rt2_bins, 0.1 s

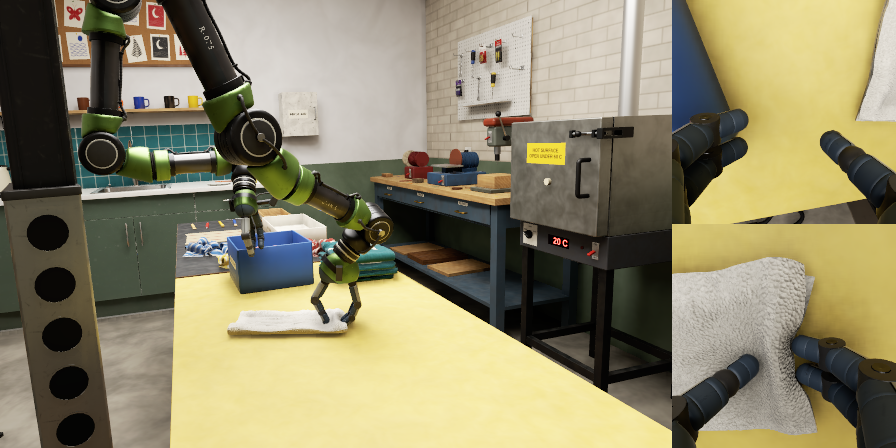R 430 -152 818, -6 4 -100, 86 -51 -7, 25, tips 0 -27 145, 12 14 147, -12 16 147. L 339 118 953, 10 -2 -99, -54 -84 -4, 52, tips 0 35 146, 12 -34 146, -12 -34 147. Base. Camera -110 -1109 1227, 49 86 -17, 86 -50 -4

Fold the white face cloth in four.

0 128 128 128 128 128 128 211 128 128 128 128 127 128 128 128 128 128 128 128 128 128 128 149 128 128 128 128 128 128 128 128 128 128 128 128
